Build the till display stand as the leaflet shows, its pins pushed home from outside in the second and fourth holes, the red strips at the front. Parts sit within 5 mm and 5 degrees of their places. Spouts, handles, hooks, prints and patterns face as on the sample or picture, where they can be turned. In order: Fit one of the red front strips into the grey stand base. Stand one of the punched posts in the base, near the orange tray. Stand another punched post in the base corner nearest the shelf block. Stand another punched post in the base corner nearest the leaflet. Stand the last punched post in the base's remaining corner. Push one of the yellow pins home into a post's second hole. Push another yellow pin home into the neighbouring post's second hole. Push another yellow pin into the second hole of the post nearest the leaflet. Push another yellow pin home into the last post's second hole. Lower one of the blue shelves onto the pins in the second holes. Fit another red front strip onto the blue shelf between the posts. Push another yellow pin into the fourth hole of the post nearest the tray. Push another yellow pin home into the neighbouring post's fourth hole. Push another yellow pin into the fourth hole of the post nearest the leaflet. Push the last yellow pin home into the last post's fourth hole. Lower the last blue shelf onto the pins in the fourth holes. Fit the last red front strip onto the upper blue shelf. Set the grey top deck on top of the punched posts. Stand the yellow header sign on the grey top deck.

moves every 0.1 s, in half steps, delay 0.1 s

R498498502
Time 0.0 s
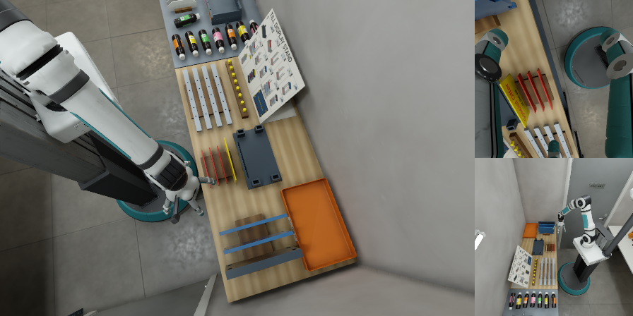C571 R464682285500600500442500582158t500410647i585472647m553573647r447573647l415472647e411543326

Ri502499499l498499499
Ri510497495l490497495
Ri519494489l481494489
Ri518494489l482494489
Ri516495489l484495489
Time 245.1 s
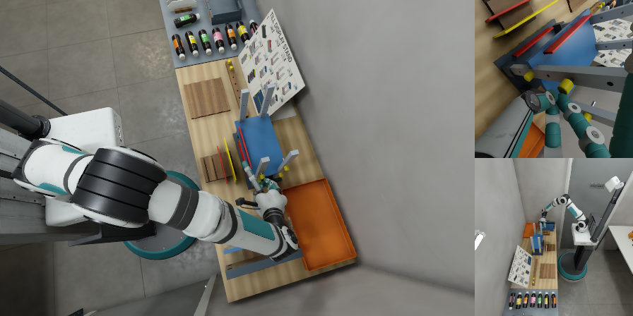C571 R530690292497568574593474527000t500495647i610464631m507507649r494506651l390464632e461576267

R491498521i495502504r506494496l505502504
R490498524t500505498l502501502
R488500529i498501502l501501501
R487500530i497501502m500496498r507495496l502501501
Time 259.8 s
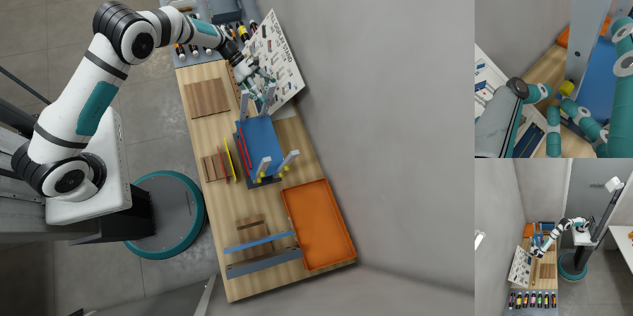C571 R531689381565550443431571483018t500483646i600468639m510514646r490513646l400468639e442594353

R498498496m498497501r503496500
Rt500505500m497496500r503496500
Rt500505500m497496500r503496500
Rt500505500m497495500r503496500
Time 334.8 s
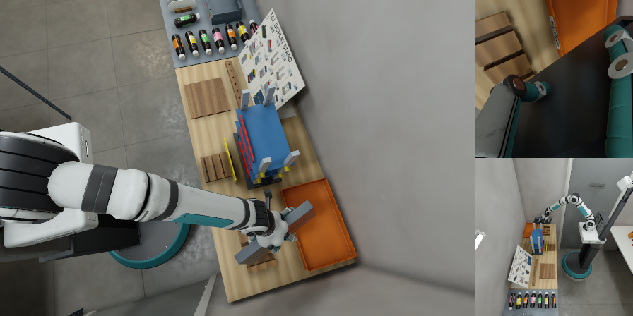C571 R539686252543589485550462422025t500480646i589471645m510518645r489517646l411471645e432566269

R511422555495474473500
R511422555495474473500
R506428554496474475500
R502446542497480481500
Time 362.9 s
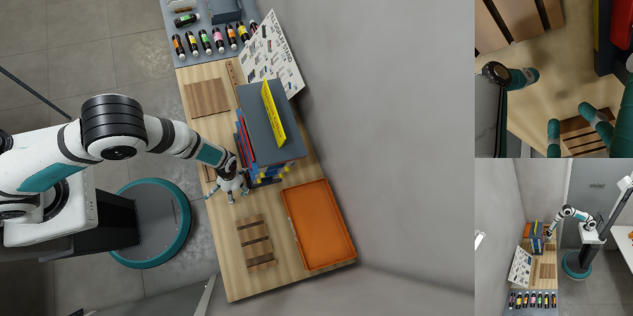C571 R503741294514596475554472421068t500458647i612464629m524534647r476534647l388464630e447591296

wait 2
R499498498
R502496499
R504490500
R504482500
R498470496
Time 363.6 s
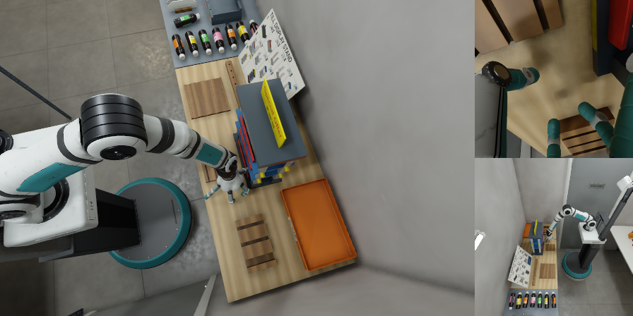C571 R504740294513596475554472421068t500458647i612464629m524534647r476534647l388464630e447590296

R489462488
R473456474
R458454459
R451452449
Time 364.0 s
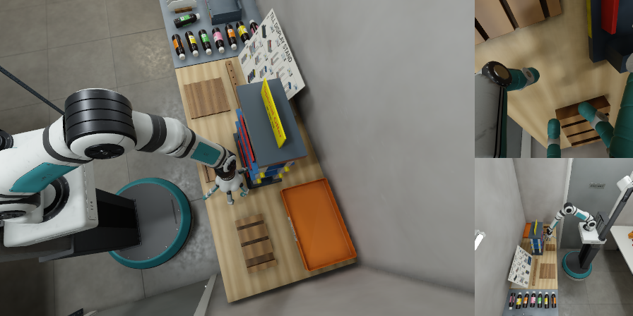C571 R501732292514596475554472421068t500458647i612464629m524534647r476534647l388464630e444584294

R449452446
R448452448
R445454448
R448454448
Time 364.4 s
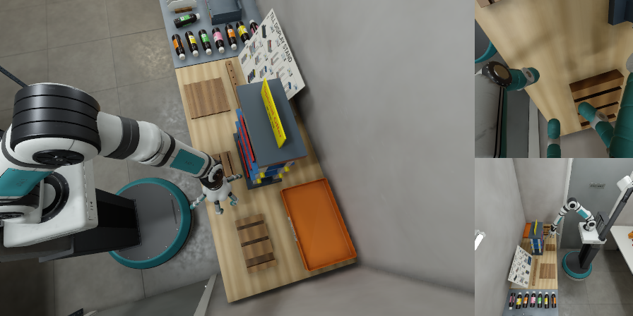C571 R489721280514596475554472421068t500458647i612464629m524534647r476534647l388464630e434568286

R451456451
R462466462
R475478475
R489490488
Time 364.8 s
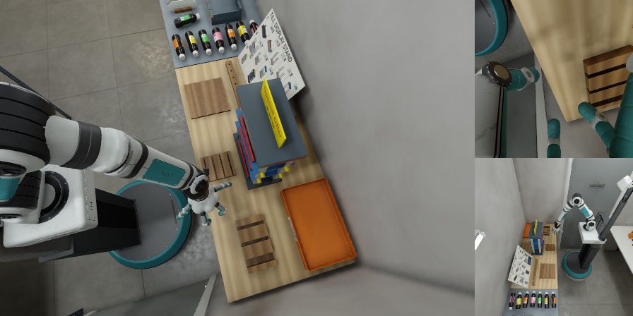C571 R481713271514596475554472421068t500458647i612464629m524534647r476534647l388464630e427562281

hold
hold
hold
R497498499
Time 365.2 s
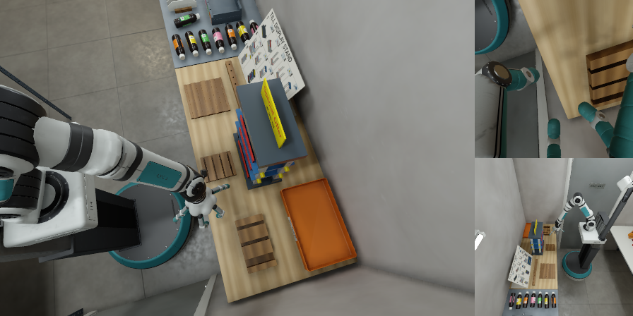C571 R479712270514596475554472421068t500458647i612464629m524534647r476534647l388464630e426561281

hold
R496498500
hold
hold
hold
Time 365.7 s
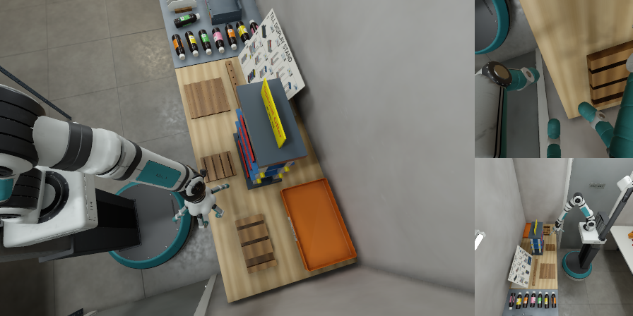C571 R479712270514596475554472421068t500458647i612464629m524534647r476534647l388464630e426560281

hold
hold
hold
hold
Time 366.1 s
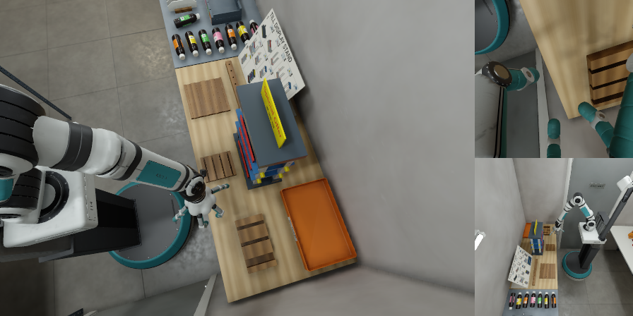C571 R479712270514596475554472421068t500458647i612464629m524534647r476534647l388464630e426560281

hold
hold
hold
hold
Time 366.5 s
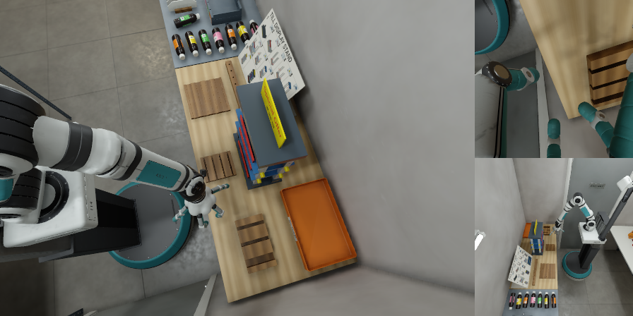C571 R479712270514596475554472421068t500458647i612464629m524534647r476534647l388464630e426560281

done
